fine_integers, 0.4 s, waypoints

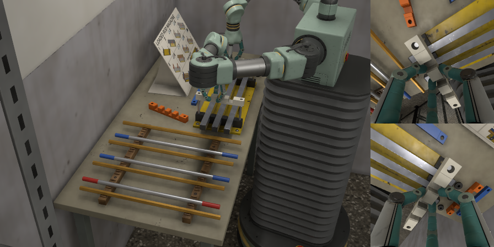R 435 -148 130, -2 -1 -100, 19 -98 0, 27, tips 0 -24 147, 19 11 146, -17 10 147. L 378 200 130, -1 0 -100, 18 -98 0, 27, tips 0 24 147, 18 -10 146, -18 -11 146. Base. Camera -200 1649 1119, 36 -73 -58, -90 -44 0
43512,-14821,12976,31210,2952,-369,2750,0,-2358,14715,1907,1071,14626,-1709,997,14685,37788,19968,12997,31282,2809,-194,2737,0,2350,14662,1774,-1039,14649,-1806,-1070,14607,0,0,0

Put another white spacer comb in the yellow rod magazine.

43529,-14855,8101,31247,2983,-223,1306,0,-1354,14328,1375,207,14300,-1096,19,14269,37795,19967,8178,31275,2880,-8,1280,0,1304,14265,1047,-88,14145,-1104,-181,14118,1,-8,-4
